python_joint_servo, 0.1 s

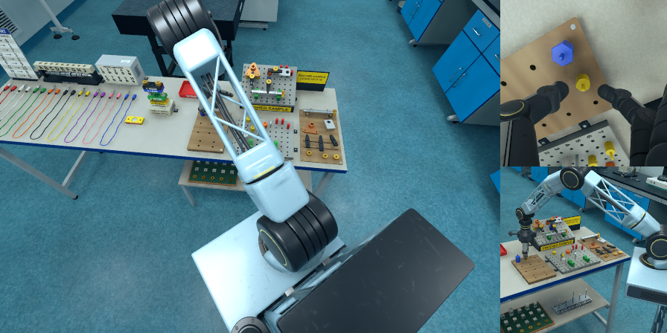R joints -3 55 -20 84 20 43 46, 828 -149 63, 3 -5 -100, 35 -94 6, 40, tips 0 -33 176, 30 118 163, 0 31 178, -30 125 157. Torso joints 625. Camera -3 165 876, 44 -29 -85, -55 -83 0
arm.servo_j([-0.047, 0.958, -0.351, 1.459, 0.354, 0.753, 0.796])
arm.gripper.move(0.040)
arm.move_thumb(0.000, -0.033, 0.176)
arm.move_index(0.030, 0.118, 0.163)
arm.move_middle(0.000, 0.031, 0.178)
arm.move_ring(-0.030, 0.125, 0.157)
torso.move(0.625)

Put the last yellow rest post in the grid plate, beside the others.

arm.servo_j([-0.041, 0.975, -0.345, 1.459, 0.359, 0.735, 0.792])
arm.gripper.move(0.033)
arm.move_thumb(0.000, -0.029, 0.176)
arm.move_index(0.030, 0.124, 0.156)
arm.move_middle(0.000, 0.027, 0.178)
